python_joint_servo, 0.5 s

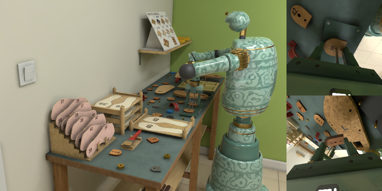R joints 72 49 -75 118 110 -68 110, 412 -76 115, 0 64 -77, -49 -67 -55, 58. L joints 87 42 -104 133 99 -97 32, 320 148 34, 0 1 -100, -100 1 0, 61. Torso joints 334. Base. Camera -39 1960 645, 35 -89 -30, -93 -37 2
right.servo_j([1.252, 0.862, -1.301, 2.064, 1.926, -1.192, 1.914])
right.gripper.move(0.058)
left.servo_j([1.512, 0.732, -1.814, 2.316, 1.733, -1.690, 0.566])
left.gripper.move(0.061)
torso.move(0.334)
base.move(0.000, 0.000, 0.000)

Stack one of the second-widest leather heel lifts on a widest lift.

right.servo_j([1.188, 0.779, -1.225, 2.118, 1.838, -1.276, 1.018])
right.gripper.move(0.048)
left.servo_j([1.503, 0.731, -1.817, 2.310, 1.723, -1.687, 0.558])
left.gripper.move(0.074)
